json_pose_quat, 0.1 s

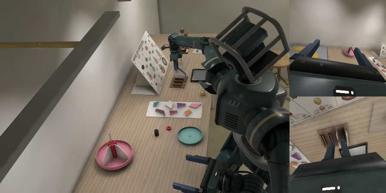R 48 -799 107, -1 0 -100, -54 -84 1, 21. L 410 262 394, 75 -66 -7, -66 -75 0, 110. Base. Camera 619 872 1171, -16 -79 -59, -95 28 -12
{"right": {"position": [0.048, -0.799, 0.107], "rotation": [0.002, 0.959, -0.283, -0.004], "gripper": 0.021}, "left": {"position": [0.410, 0.262, 0.394], "rotation": [0.242, 0.683, -0.261, 0.638], "gripper": 0.110}, "base": [0.000, 0.000, 0.000]}

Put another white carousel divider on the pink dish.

{"right": {"position": [0.048, -0.799, 0.085], "rotation": [0.002, 0.959, -0.283, -0.003]}}
